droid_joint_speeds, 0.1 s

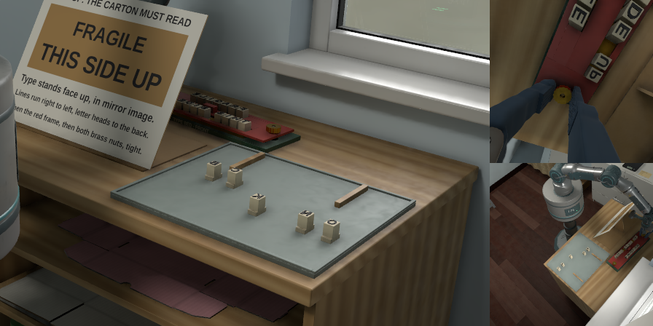R joints -32 72 60 0 48 -83, 633 369 40, 0 -1 -100, -91 -42 1, 28. Torso joints 349. Base. Camera -241 -1151 576, 56 74 -37, 81 -58 6

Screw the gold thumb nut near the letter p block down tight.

[-0.03, 0.02, -0.04, 0.03, 0.01, 1.89, 0.79, 0.000, 0.000, 0.000, 0.00]
